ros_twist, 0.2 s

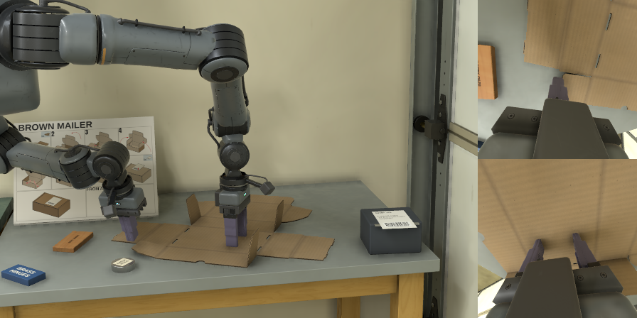R 514 -220 835, 0 0 -100, 87 49 0, 60. L 317 -67 857, 28 13 -95, 48 -88 2, 0. Base. Camera -609 -1456 1471, 65 71 -26, 73 -68 -3

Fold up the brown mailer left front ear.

right_twist: {linear: {x: 0.000, y: 0.000, z: 0.000}, angular: {x: 0.00, y: 0.00, z: 0.00}}
right_gripper: {position: 0.060}
left_twist: {linear: {x: -0.032, y: -0.001, z: -0.080}, angular: {x: 0.03, y: 0.00, z: 0.00}}
left_gripper: {position: 0.000}
cmd_vel: {linear: {x: 0.000, y: 0.000}, angular: {z: 0.00}}
